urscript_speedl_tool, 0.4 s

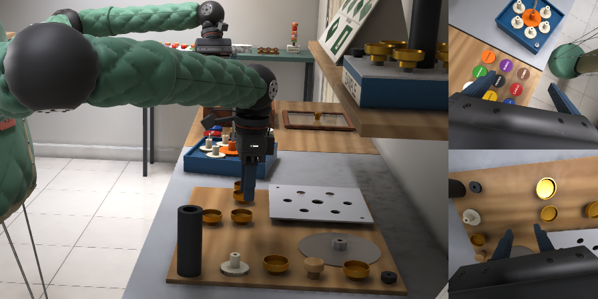R 59 436 1251, -2 100 0, -9 0 100, 44. L -18 346 2052, 9 87 -48, -98 0 -19, 110. Base. Camera 547, 1 27 96, 100 -3 0

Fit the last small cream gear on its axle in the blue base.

speedl(in_tool([0.056, -0.233, 0.032, -0.01, -0.03, 0.02]), a=5) # right
rq_move(154) # right
speedl(in_tool([0.000, 0.000, 0.000, 0.00, 0.00, 0.00]), a=5) # left
rq_move(0) # left
set_base([0.000, 0.000, 0.000])
